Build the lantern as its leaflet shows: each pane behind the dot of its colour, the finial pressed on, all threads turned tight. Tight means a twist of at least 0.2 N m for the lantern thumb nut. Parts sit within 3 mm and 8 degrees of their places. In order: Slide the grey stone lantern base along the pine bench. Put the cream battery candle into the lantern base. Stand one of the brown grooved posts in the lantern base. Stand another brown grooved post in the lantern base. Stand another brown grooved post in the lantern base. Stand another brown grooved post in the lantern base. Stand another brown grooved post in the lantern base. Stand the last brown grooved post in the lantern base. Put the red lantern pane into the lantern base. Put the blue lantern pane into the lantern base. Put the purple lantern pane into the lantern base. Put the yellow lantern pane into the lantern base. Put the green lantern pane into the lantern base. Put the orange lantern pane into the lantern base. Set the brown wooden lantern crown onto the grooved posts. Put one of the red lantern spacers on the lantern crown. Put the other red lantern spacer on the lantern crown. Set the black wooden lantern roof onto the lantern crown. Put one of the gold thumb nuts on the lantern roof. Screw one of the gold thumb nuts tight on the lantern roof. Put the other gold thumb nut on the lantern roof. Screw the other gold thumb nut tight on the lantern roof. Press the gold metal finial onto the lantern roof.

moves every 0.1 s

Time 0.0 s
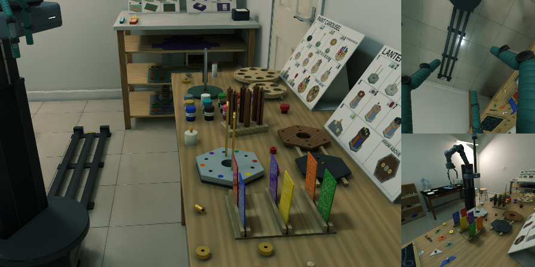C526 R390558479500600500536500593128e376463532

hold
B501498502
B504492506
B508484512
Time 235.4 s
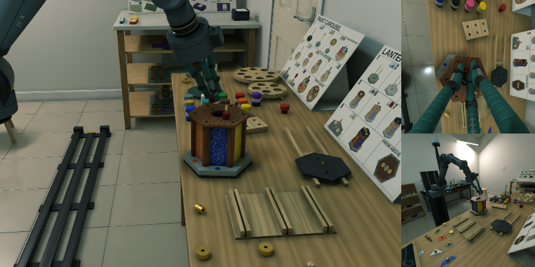C526 R508589495532588535558453567021e431504451

R500505500
R500505500
R500505500
R500505500
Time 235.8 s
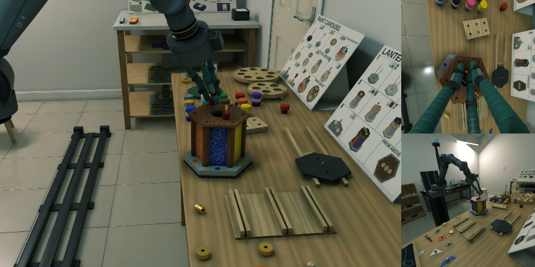C526 R508591495532588535558453567021e432504451

R500505500
R500505500
R500505500
R500505500
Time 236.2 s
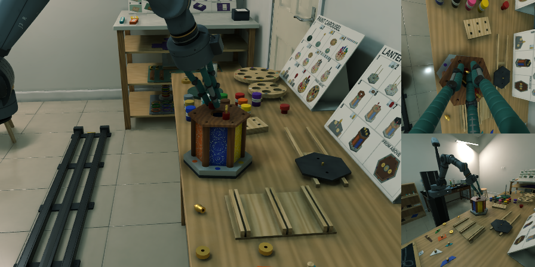C526 R508593495532588535558453567021e433505451

R500505500
hold
hold
hold
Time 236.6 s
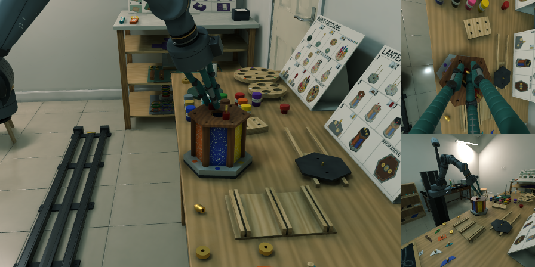C526 R508594495533588535558453567020e433505452

hold
R500500500
hold
hold
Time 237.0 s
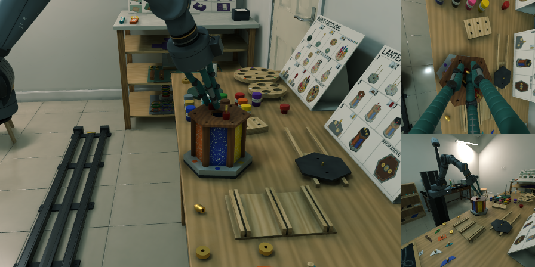C526 R508594495532588535558453567020e433505452

hold
R501500500500500500510
hold
hold
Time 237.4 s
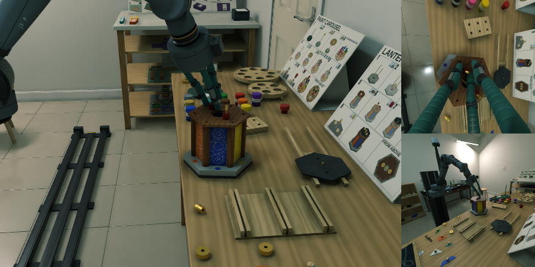C526 R508594495532588535558453567031e433505452

R500500500
R499498500
R498491499
R498486499500500499500
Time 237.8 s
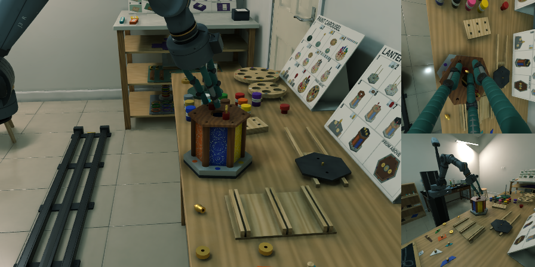C526 R507591495533588535558453567031e432505451

R498486498
R498491499
hold
R500499500
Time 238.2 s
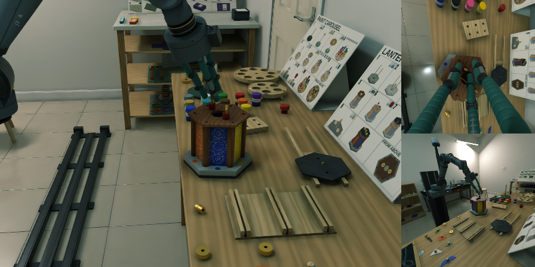C526 R507588494533588535557452567031e430503451

hold
R500500500
R502499502501501499540
R507496505504503497540
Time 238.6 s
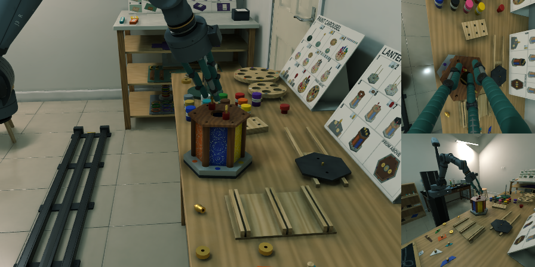C526 R508587495534587535558451565032e430503451

R517494507509506495540
R531494505514510494540
R543498498516513494540
R549504488514514495540
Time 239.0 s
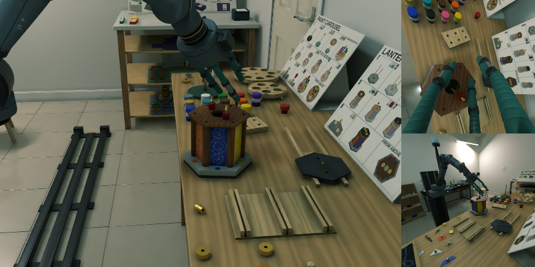C526 R522586496547576545562435545064e434505448

R550509480512514496535
R549512475510514495500
R547513472509513494500
R545514470509512493500
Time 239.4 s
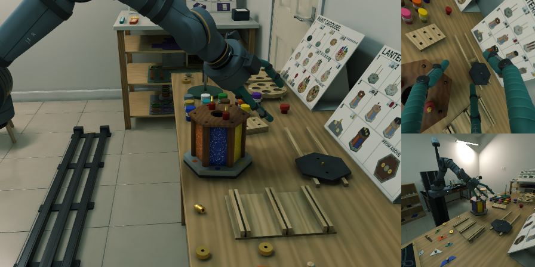C526 R542592486561566545564426522094e446514442

R542514470508511491500
R537512473507510491500e517528476
R532511477506509491500e512534474
R530511479505509490500e507545475
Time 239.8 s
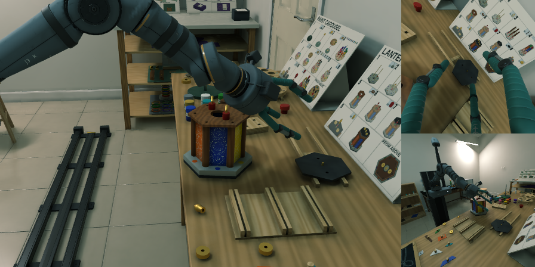C526 R558597475574553541556417506094e453526432

R532516480505509488500e503559478
R534521482505508487500e503572483
R533526486504507488500
R529528489502506491500
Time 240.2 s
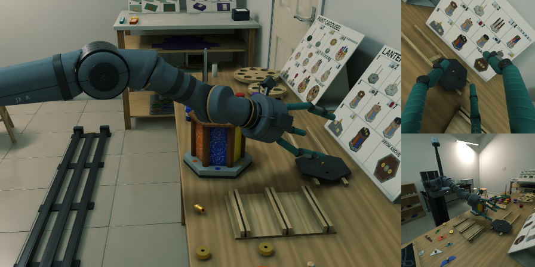C526 R572607469586538534542409495094e456554426

R523527493500504494500
R519523495499503497500
R513517498e507528506
R508512499e505520504
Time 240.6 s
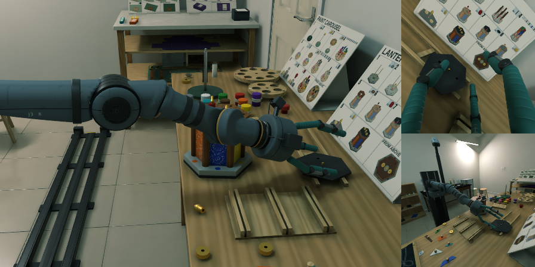C526 R578616468588535531539408494094e459570428

R504507499
hold
hold
hold
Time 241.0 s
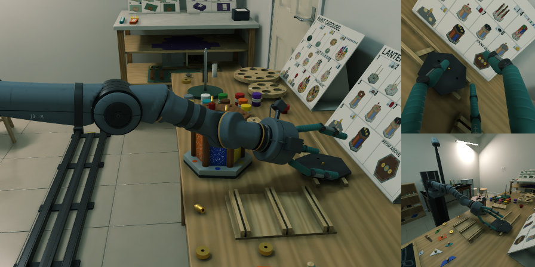C526 R579617467588535531539408494094e460573429

R502505499499500500500
R504510500
R505513502
R505514502
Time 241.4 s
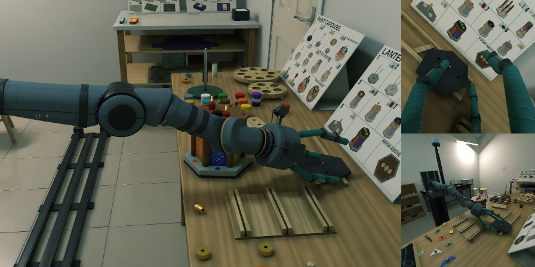C526 R581622468588535531539408495094e461575430

R504511501
R503507501
R501503500
hold
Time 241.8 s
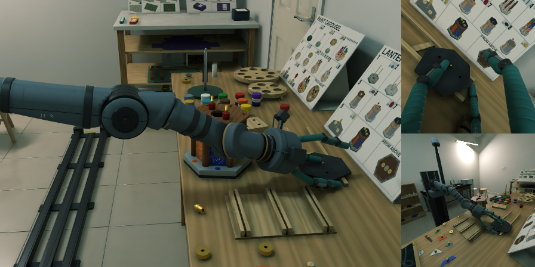C526 R582624468588535531538408494094e463577432

hold
hold
R500501500500500500485
R501501501
hold
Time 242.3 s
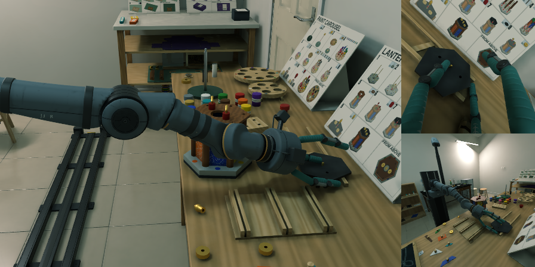C526 R582624468588535531538408494087e463577432

hold
hold
R500499500
R500494500
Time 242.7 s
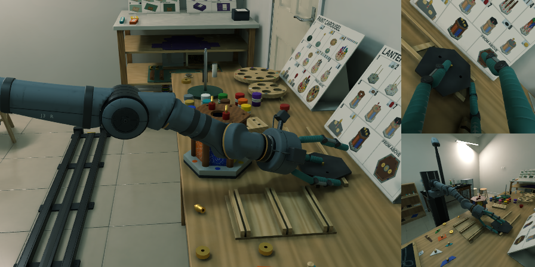C526 R582624468588535531539408494085e463577432

R500489500499500500504
R500486500
R500490500
R500495500
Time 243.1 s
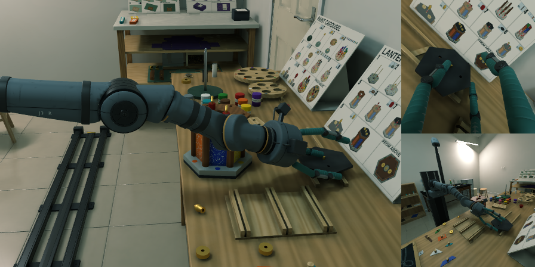C526 R582619468588535531539408495085e463573432

hold
hold
R500499501
hold
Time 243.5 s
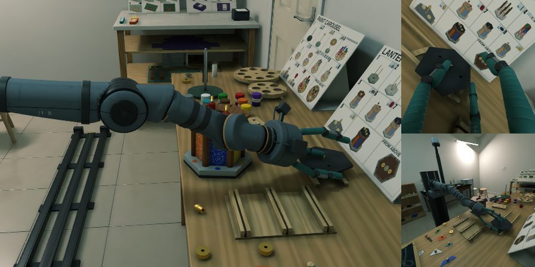C526 R582619468588535531539408495085e463573432

hold
hold
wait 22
R495493501
R490485502
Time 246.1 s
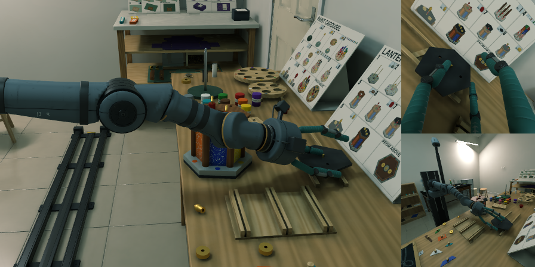C526 R580617469588535531539408495085e462573431

R481473502
R474466503500498500500
R469461505500497500500
R466461506500497500500
